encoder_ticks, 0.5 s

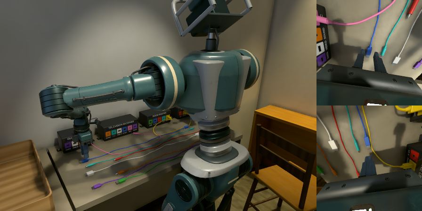R joints 92 59 -123 112 -102 61 -35, 385 -281 60, 0 0 -100, 100 3 0, 0. L joints 73 74 -103 103 -102 63 -57, 382 398 43, 0 0 -100, -100 -1 0, 27. Torso joints 448. Base. Camera -541 634 609, 77 -54 -34, -57 -82 1
3091,2719,653,3325,889,2745,1644,0,2882,2894,880,3219,889,2769,1397,27,448,0,0,2048

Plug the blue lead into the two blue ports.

3027,2687,645,3274,852,2691,1652,0,2840,2865,868,3179,872,2717,1399,27,448,0,0,2048
